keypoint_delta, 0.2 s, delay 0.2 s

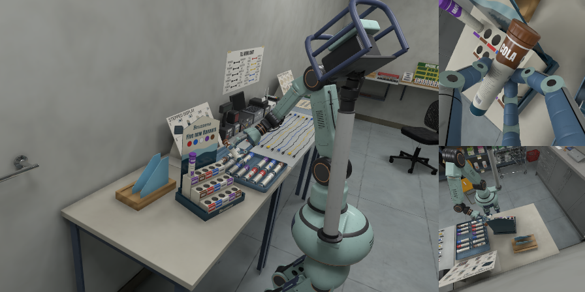R 138 644 1378, -73 59 -35, 35 76 55, 18, tips 0 -36 152, 7 2 146, -7 3 147. Base. Camera 853, 4 41 91, 99 -11 0

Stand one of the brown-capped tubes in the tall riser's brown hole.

R477499447485475507459446501t500511498i498494497m502494498 B500500500
